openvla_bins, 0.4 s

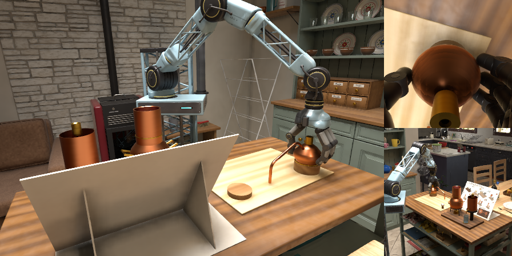R 442 96 895, 4 96 28, 67 19 -72, 99, tips 0 -65 176, 30 50 178, 0 57 178, -30 50 178. Camera 436, -3 -96 -28

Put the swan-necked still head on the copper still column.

128 123 127 128 128 128 132 128 143 127 128 119 128 128 118 127 128 119 127
